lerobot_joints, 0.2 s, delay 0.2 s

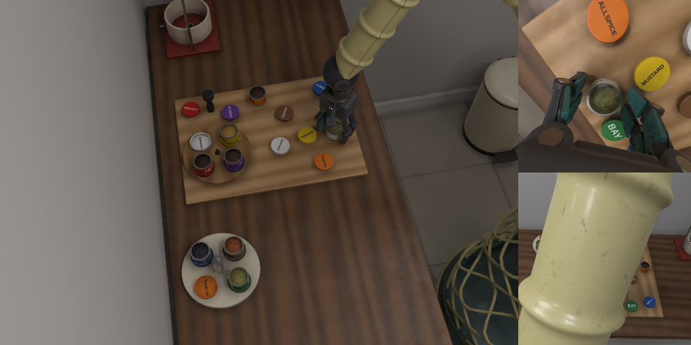R joints 156 22 -30 126 -14 -23 -54, 489 -527 44, -1 0 -100, 51 -86 0, 64. Torso joints 598. Base. Camera 974 216 1341, -16 -47 -87, -91 41 -5
{"j1.pos": 155.6, "j2.pos": 21.9, "j3.pos": -29.9, "j4.pos": 126.2, "j5.pos": -13.8, "j6.pos": -22.6, "j7.pos": -53.9, "grip.pos": 57, "t1.pos": 598.3, "forward.pos": 0.0, "left.pos": 0.0, "turn_left.pos": 0.0}

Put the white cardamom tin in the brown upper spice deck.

{"j1.pos": 155.6, "j2.pos": 22.0, "j3.pos": -29.9, "j4.pos": 126.2, "j5.pos": -13.8, "j6.pos": -22.5, "j7.pos": -53.9, "grip.pos": 28, "t1.pos": 598.4, "forward.pos": 0.2, "left.pos": 0.0, "turn_left.pos": 0.0}
